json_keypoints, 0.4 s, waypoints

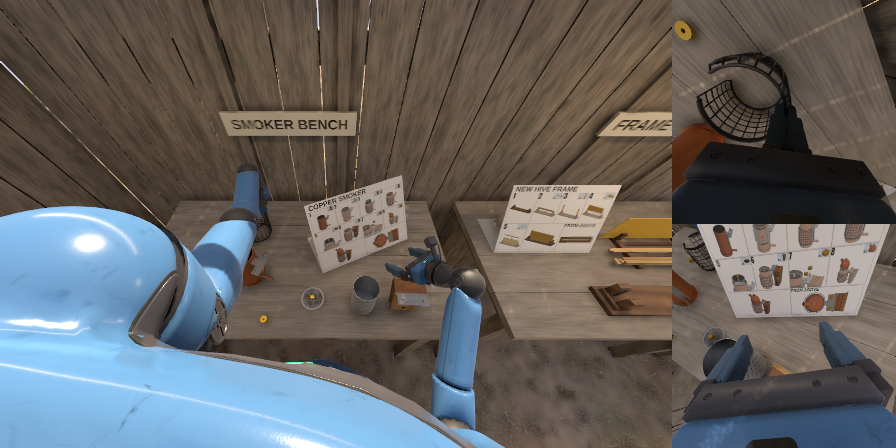R 509 -29 216, 42 64 -64, 84 -55 0, 94. L 575 577 107, 0 0 -100, 90 -44 0, 4. Base. Head 23 52. Camera 99 29 863, 57 24 -79, 39 -92 0
{"right": {"points": [459.1, -106.1, 292.8, 461.5, 2.2, 215.9, 557.0, -60.1, 215.6]}, "left": {"points": [575.7, 576.8, 227.2, 586.1, 571.6, 107.2, 564.3, 582.3, 107.3]}, "base": [0.0, 0.0, 0.000], "head": [0.397, 0.911]}

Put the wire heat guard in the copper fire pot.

{"right": {"points": [459.3, -106.1, 292.7, 461.7, 2.2, 215.8, 557.2, -60.0, 215.5]}, "left": {"points": [567.1, 572.8, 285.9, 585.2, 578.5, 167.0, 565.3, 579.1, 165.7]}, "base": [0.1, -0.2, 0.000]}
